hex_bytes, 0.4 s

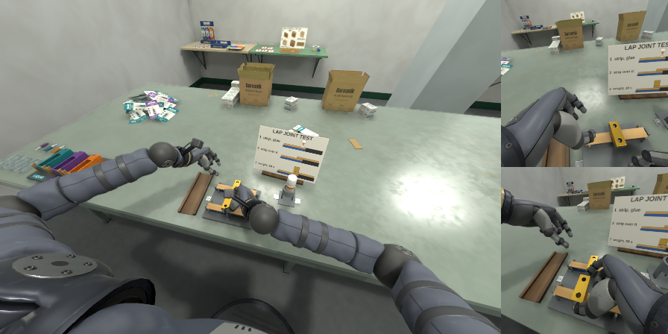R -80 516 335, -65 74 16, 24 0 97, 35, tips 14 12 124, 14 79 125, 6 45 63, -10 42 56, -22 42 51. L -131 468 460, 51 86 0, -4 2 -100, 23, tips 15 -20 124, 15 -73 125, 7 -43 74, -10 -40 66, -22 -39 60. Base. Head 17 45. Camera 610, 0 71 70, 100 0 0

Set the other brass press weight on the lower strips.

7B38018517FC82E7FFCB6800800800800800800800800800800800800800800800800800800800800800C26800800800800800800800800800800800800800800800800800800800800
